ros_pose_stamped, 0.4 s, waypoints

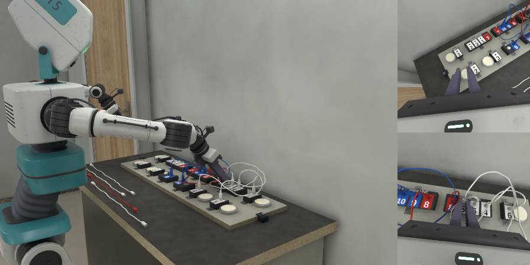R 643 -196 60, 61 -1 -79, -1 -100 1, 10. L 500 338 180, 53 -23 -82, -40 -92 0, 19. Base. Camera -234 -1322 554, 55 81 -21, 82 -56 -3
right_pose: {position: {x: 0.6429, y: -0.1959, z: 0.0603}, orientation: {x: 0.947, y: 0.000, z: 0.322, w: 0.008}}
right_gripper: {position: 0.0105}
left_pose: {position: {x: 0.4998, y: 0.3383, z: 0.1797}, orientation: {x: 0.934, y: -0.192, z: 0.295, w: 0.063}}
left_gripper: {position: 0.0188}
base: {forward: 0.0000, left: 0.0000, turn_left: 0.000}

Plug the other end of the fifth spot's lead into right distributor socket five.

right_pose: {position: {x: 0.6433, y: -0.1960, z: 0.0585}, orientation: {x: 0.952, y: 0.001, z: 0.305, w: 0.007}}
right_gripper: {position: 0.0002}
left_pose: {position: {x: 0.5011, y: 0.3381, z: 0.1791}, orientation: {x: 0.934, y: -0.192, z: 0.294, w: 0.062}}
base: {forward: 0.0000, left: 0.0001, turn_left: 0.000}
